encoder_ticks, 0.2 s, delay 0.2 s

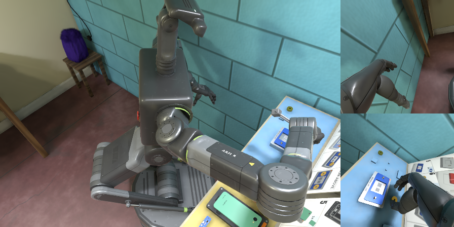R joints 124 49 -126 112 78 -37 36, 514 -166 857, 0 -1 -100, 83 56 -1, 37, tips 15 22 124, 24 74 125, 6 73 125, -10 40 66, -21 39 59. L joints 46 84 -111 131 -27 -51 110, 238 324 610, 0 0 -100, -100 0 0, 96, tips 15 12 123, 21 -106 124, 4 -106 125, -13 -107 122, -28 -104 102. Torso joints 194. Base. Camera 51 -672 1688, -1 66 -75, 99 -8 -9
3464,2610,615,3327,2939,1626,2452,37,15,22,124,24,74,125,6,73,125,-10,40,66,-21,39,59,2571,3004,782,3544,1744,1467,3299,96,15,12,123,21,-106,124,4,-106,125,-13,-107,122,-28,-104,102,194,0,0,2048

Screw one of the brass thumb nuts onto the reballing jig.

3315,2643,767,3175,3303,1568,1776,38,15,20,124,24,73,125,7,73,125,-10,40,67,-22,39,60,2571,3003,782,3542,1744,1468,3300,96,15,12,123,21,-106,124,4,-106,125,-13,-107,122,-28,-104,102,194,0,0,2048
